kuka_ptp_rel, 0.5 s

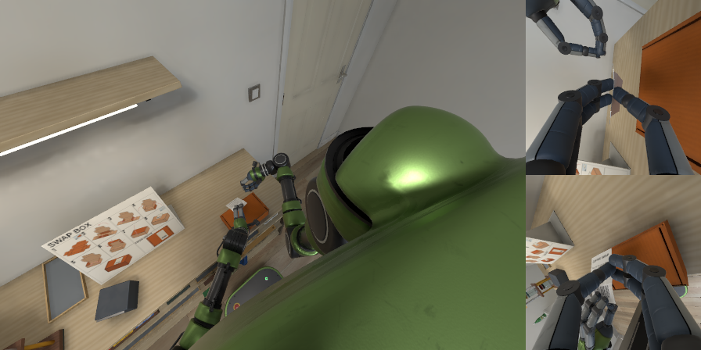R joints 32 2 95 73 -98 94, 495 -265 1000, 23 48 -85, -37 -76 -53, 0, tips 0 -6 144, 12 3 146, -12 3 146. L joints -57 -5 97 -7 -59 34, 428 -181 985, 81 -50 -32, -38 -2 -93, 0, tips 0 6 145, 12 -6 147, -12 -7 146. Torso joints 783. Base. Camera 91 -38 1778, 44 -37 -82, -64 -77 1

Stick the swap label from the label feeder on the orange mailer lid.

R: PTP_REL {A1 -1.61, A2 -0.46, A3 1.04, A4 -0.66, A5 1.33, A6 0.86}
L: PTP_REL {A1 1.38, A2 -1.09, A3 1.08, A4 1.29, A5 0.56, A6 -1.51}
L: GRIP(0.1)
SET_base({forward -14.9, left -45.1, turn_left -0.09})
